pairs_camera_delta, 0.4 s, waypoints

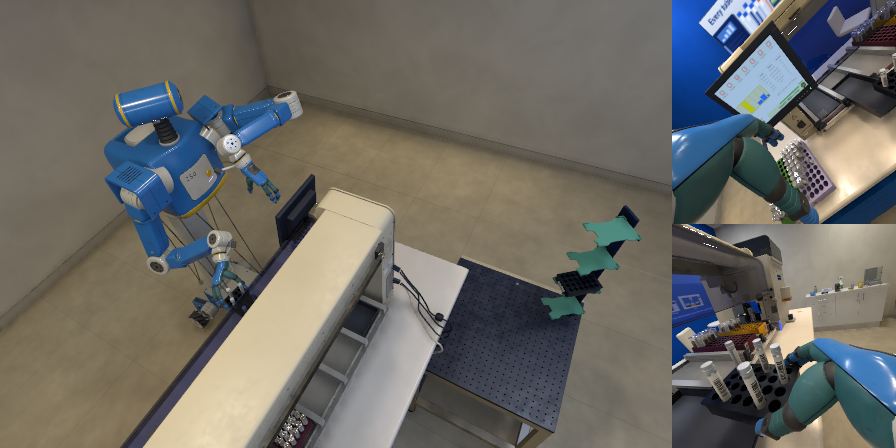R -371 265 1513, 66 74 10, -62 62 -48, 81, tips 15 1 125, 23 98 125, 6 96 125. L -278 -109 1551, 9 65 76, -88 -31 37, 96, tips 15 12 123, 21 -106 124, 4 -106 125. Base. Camera 1693, -9 -65 -76

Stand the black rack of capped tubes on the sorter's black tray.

R: position x=+39 y=+24 z=+28 rotation rx=-0.5 ry=-4.5 rz=-4.7 grip=-14 thumb thumb_x=+0 thumb_y=+29 thumb_z=-1 index index_x=+0 index_y=-19 index_z=+1 middle middle_x=+0 middle_y=-14 middle_z=+0 | L: position x=+0 y=+0 z=+0 | base forward=+0 left=+0 turn_left=+0.0
